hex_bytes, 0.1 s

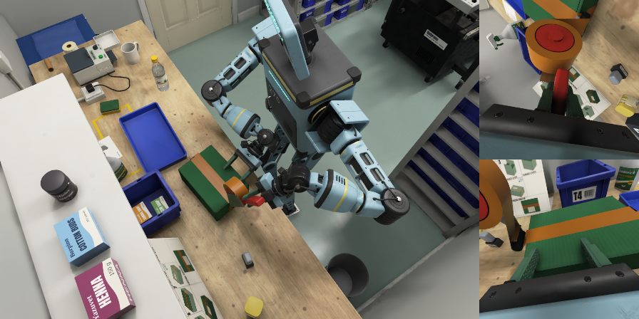R -56 1279 640, -68 46 -57, -64 0 77, 80. L 7 1112 452, -78 62 -11, 54 56 -63, 22. Base. Camera 1398, -2 87 49, 100 2 0

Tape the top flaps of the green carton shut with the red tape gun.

8008008008008008004598038FF8128E881972FFFD800800800
